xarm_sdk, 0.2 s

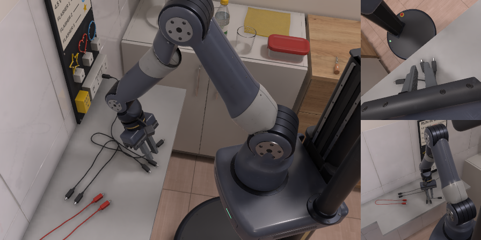R 337 -163 58, -30 26 -92, 74 67 -5, 17. Base. Camera 458 490 990, -20 -62 -76, -97 25 4
arm.set_servo_cartesian([337.1, -163.2, 57.8, -176.8, -23.3, 131.1])
arm.set_gripper_position(130)
base.move(0.0, 0.0, 0.0)

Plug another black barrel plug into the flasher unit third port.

arm.set_servo_cartesian([328.0, -153.9, 46.4, -176.8, -23.3, 132.1])
base.move(0.0, -0.1, 0.0)
